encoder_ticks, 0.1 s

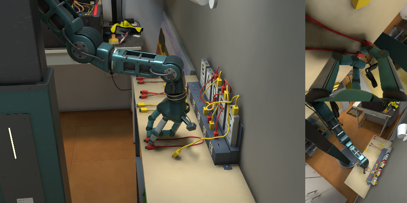R joints 107 32 53 3 -75 161, -61 -398 11, -3 49 -87, -2 87 49, 22, tips 0 15 119, 19 11 153, -19 11 153. Torso joints 720. Base. Camera -1047 -286 688, 87 -9 -48, -11 -99 0
3263,2415,2651,2079,1197,3877,22,0,15,119,19,11,153,-19,11,153,720,0,0,2048

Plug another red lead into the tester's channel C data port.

3263,2413,2654,2079,1196,3876,19,0,15,119,15,8,153,-15,8,152,720,0,0,2048
